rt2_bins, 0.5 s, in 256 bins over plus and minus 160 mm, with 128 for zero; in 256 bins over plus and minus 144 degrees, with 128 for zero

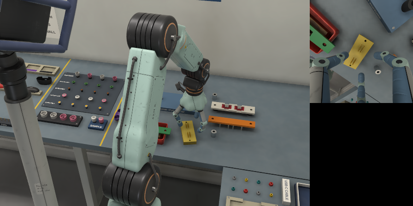R 341 -239 58, 0 0 -100, -4 -100 0, 70, tips 0 -43 147, 37 21 146, -38 22 147. Base. Camera -628 -8 1002, 76 -7 -65, -12 -99 -2

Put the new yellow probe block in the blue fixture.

0 128 131 101 128 128 128 111 128 126 128 130 129 128 126 129 128 128 128 128
